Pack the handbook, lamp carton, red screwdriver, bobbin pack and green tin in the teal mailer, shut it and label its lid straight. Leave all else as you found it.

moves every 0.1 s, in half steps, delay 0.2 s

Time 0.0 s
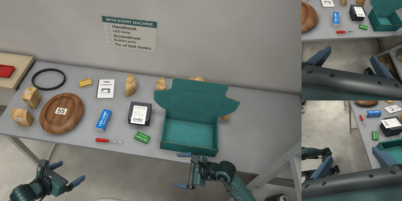C554 R532736334429565527520483596110e612740270 L427732330542566562586494449110e359749268

hold
R500494500 L500494500
R500480500e500482500 L500480500e500482502
R500464500e500464500 L500464500e500464500
R500456500e500456500 L500454500e500456500
R500456500e500456500 L500456500e500456500
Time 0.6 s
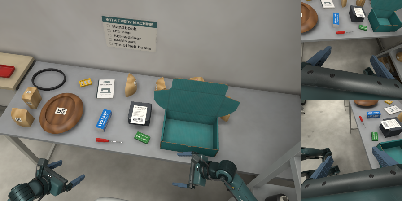C554 R532733334429565527520483596110e612738271 L427728330542566562586494449110e359747269

R500462500e500460498 L500462500e500460496
R500476500e500472496 L500478500e500474494
hold
hold
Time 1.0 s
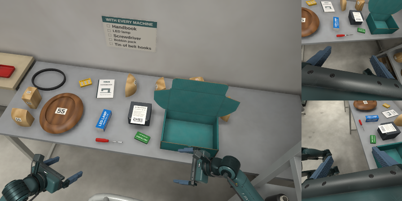C554 R532724334429565527520483596110e612728271 L427719330542566562586494449110e359737269

hold
hold
hold
R499492512500508506500
R498484526503518512500
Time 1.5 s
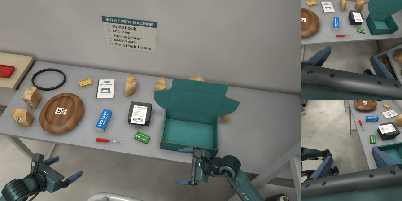C554 R532724334429565527520483596110e612727270 L427719330541566562586494449110e359736268

R498480538503524516500
R497476546505528520500
R499472548505530520500
R499472548505532520500
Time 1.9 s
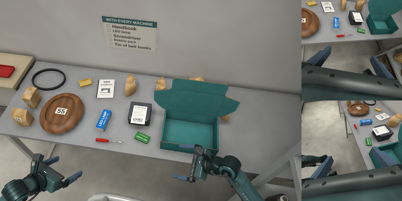C554 R532721339427559535532483593110e612728270 L427719330542566562586494449110e359736268

R499474548505532522500
R499474546505530522500
R501474546503530520500
R501474546503530520500
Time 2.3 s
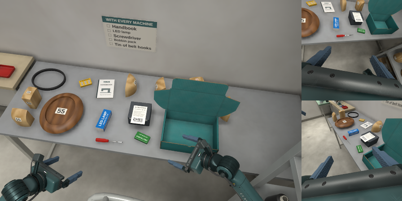C554 R531715350430546554555487582110e612727271 L427719330542566562586494449110e359736268

R501474546505530520500
R501476542505528520500
R500482532503522516500
R501488520503514510500
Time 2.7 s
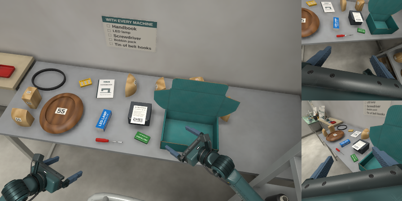C554 R532709361439533573576495565110e613722274 L427719330542566562586494449110e359736268

R501494510
R500498502500502502500
hold
hold
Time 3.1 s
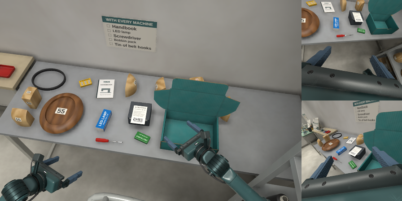C554 R532706365444528578581499558110e613720275 L427719330542566562586494449110e359736268

hold
Re498508502
Re494524506
Re489536513
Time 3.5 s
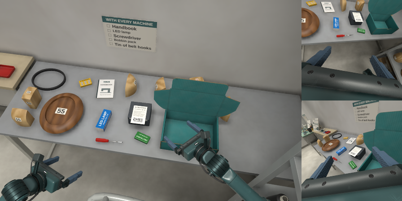C554 R532706365444527578581500558110e613720275 L427719330542566562586494449110e359736268

Re485546517
R500500502e479552523
Re474558526
R502498500e468562528
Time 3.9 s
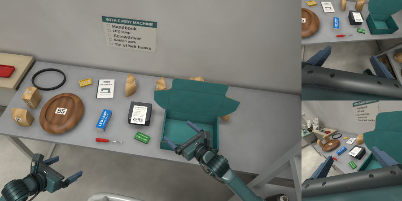C554 R532706365444528578581500558110e611727278 L427719330542566562586494449110e359736268

Re462564531
R500500500e454564535
Re446562538
Re440560540
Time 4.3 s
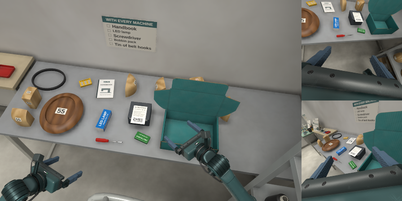C554 R532706365444528578581500558110e604740284 L427719330541566562586494449110e359736268

R500498500502502500500e436556540
R500498502e431550543
Re427544541
Re423538541
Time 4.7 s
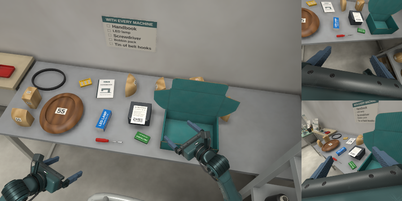C554 R532706365444527578582500558110e588757294 L427719330541566562586494449110e359736268

R500498500e421530541
Re446516530
hold
hold
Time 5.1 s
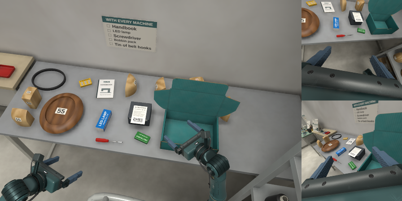C554 R531706365444527578581500558110e575763301 L427719330542566562586494449110e359736268

hold
hold
hold
B505501493
B515502480
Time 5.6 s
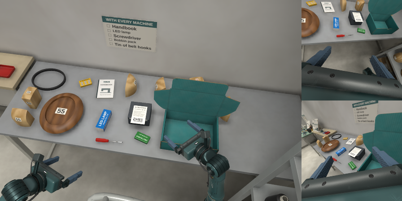C554 R532706365444527578581500558110e573763302 L427719330542566562586494449110e359736268

B526504465
B536505451
L500500502 B544506440
B549506433
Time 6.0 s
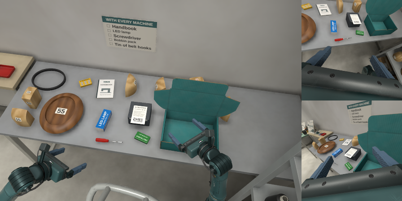C554 R538706369450527582586500552110e574763303 L431719342546566559582494443110e359736281

B552507429
B552507429
B550506432
B545505439
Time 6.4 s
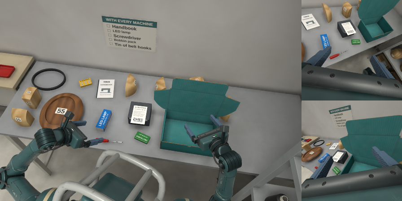C554 R557706376468527591594500533110e579763304 L447719372557566548569494428110e363736325

B538505448
B529504460
B518503475
B507501490
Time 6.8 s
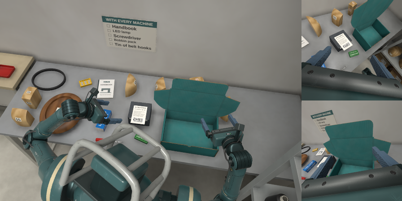C554 R576706379486528595599500515110e584763304 L467719396565566537554493416110e379736371

R500498496
hold
hold
hold
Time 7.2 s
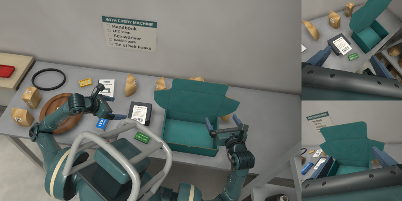C554 R578706379487527595599500513110e585763304 L469719397566566536552494415110e380736375

hold
hold
L488518527500490502500
L476538556498478502500
L467550574498470502500
